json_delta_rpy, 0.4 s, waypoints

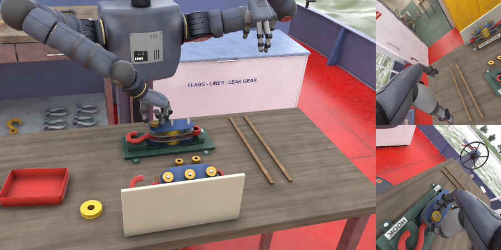R 411 -57 97, 0 0 -100, -14 99 0, 31, tips 16 24 124, 23 69 126, 7 70 126, -10 40 66, -21 39 60. L 405 273 331, 0 0 -100, -100 0 0, 96, tips 15 12 123, 23 -106 124, 6 -106 125, -10 -40 66, -21 -39 60. Base. Camera 1387 -341 734, -78 32 -54, 35 93 4

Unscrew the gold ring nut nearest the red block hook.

{"right": {"position": {"x": 0.2, "y": 0.0, "z": -0.2}, "rotation": {"roll": 0.0, "pitch": 0.0, "yaw": 0.1}, "grip": 0.19, "thumb": {"thumb_x": -0.4, "thumb_y": 4.0, "thumb_z": 0.1}, "index": {"index_x": 0.0, "index_y": -8.3, "index_z": 0.1}, "middle": {"middle_x": 0.0, "middle_y": -8.8, "middle_z": 0.1}, "ring": {"ring_x": -0.1, "ring_y": -0.1, "ring_z": -0.3}, "little": {"little_x": 0.3, "little_y": 0.0, "little_z": 0.0}}, "left": {"position": {"x": 0.3, "y": 0.0, "z": -0.1}, "thumb": {"thumb_x": -0.1, "thumb_y": -0.3, "thumb_z": 0.1}, "index": {"index_x": -0.1, "index_y": -0.1, "index_z": 0.0}, "middle": {"middle_x": 0.1, "middle_y": 0.0, "middle_z": 0.0}, "ring": {"ring_x": 0.0, "ring_y": -0.2, "ring_z": 0.0}, "little": {"little_x": 0.2, "little_y": 0.0, "little_z": -0.1}}, "base": {"forward": 0.1, "left": 0.0, "turn_left": 0.0}}
